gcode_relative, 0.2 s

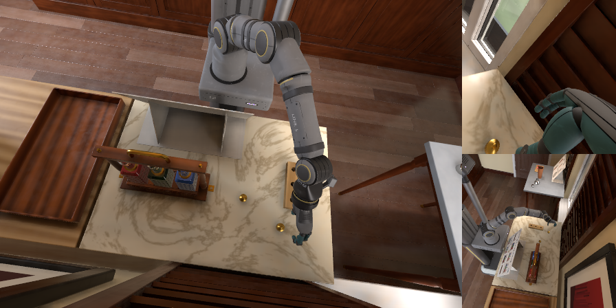R 620 274 159, 0 0 -100, 99 15 0, 56, tips 13 5 104, 20 73 105, 5 74 105. Base. Camera 706 44 802, -39 2 -92, -13 99 8

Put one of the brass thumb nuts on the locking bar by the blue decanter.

G91 G1 X0.5 Y-0.5 Z-41.2 A0.0 B0.0 C0.0 S56.4
